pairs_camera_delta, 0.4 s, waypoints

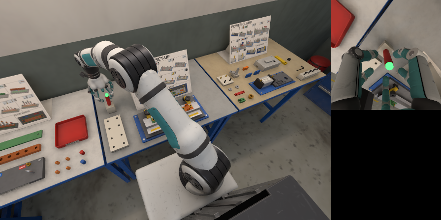R -359 -91 860, -1 57 82, 98 -16 12, 67, tips 0 -42 147, 39 -13 147, 24 33 146, -24 33 146, -39 -13 147. Base. Head -23 55. Camera 818, 0 -57 -82

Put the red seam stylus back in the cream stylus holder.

position x=+27 y=-7 z=-54 rotation rx=-0.1 ry=+0.1 rz=-0.1 grip=+2 thumb thumb_x=+0 thumb_y=-1 thumb_z=+0 index index_x=+1 index_y=+0 index_z=+0 middle middle_x=+1 middle_y=+1 middle_z=+0 ring ring_x=-1 ring_y=+1 ring_z=+0 little little_x=-1 little_y=+0 little_z=+0 | base forward=+0 left=+0 turn_left=+0.0
